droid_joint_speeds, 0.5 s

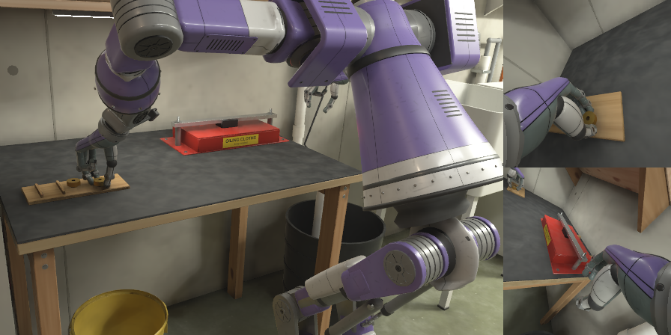R joints 101 75 -84 98 122 -36 -51, 533 -279 110, 15 20 -97, 62 74 25, 43, tips 15 18 124, 24 76 126, 7 75 125, -10 40 66. L joints 75 99 -82 114 30 -37 86, 388 499 19, 0 0 -100, -86 -51 0, 22, tips 15 -26 124, 24 -62 125, 6 -64 125, -10 -41 65. Torso joints 357. Base. Camera -628 776 433, 77 -53 -34, -55 -83 7

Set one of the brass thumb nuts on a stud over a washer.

[0.00, 0.00, 0.00, 0.00, 0.00, 0.00, 0.00, 0.55, 0.000, 0.000, 0.000, 0.000, 0.000, 0.000, 0.000, 0.000, 0.000, 0.000, 0.000, 0.000, 0.24, 0.05, 0.06, 0.24, 0.18, -0.29, -0.16, 0.93, 0.001, -0.008, -0.003, -0.002, 0.006, -0.002, -0.002, 0.005, -0.002, 0.000, 0.000, -0.009, 0.001, 0.000, 0.000, 0.000]
